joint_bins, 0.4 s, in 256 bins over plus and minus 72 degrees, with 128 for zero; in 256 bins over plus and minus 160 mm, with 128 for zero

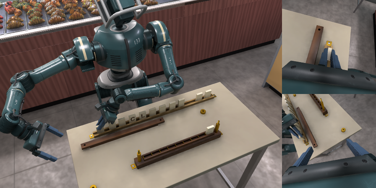R joints 67 77 -56 75 -59 87 -72, 473 -441 1036, 22 61 -76, 94 -34 0, 110. L joints 65 -5 -84 91 -117 61 4, 330 -244 911, 0 -60 -80, -100 0 0, 11. Torso joints 398. Base. Camera 1137 -306 1834, -69 26 -67, 37 93 -3

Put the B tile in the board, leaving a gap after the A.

128 128 128 128 128 128 128 255 138 129 138 134 137 138 131 0 128 128 128 128
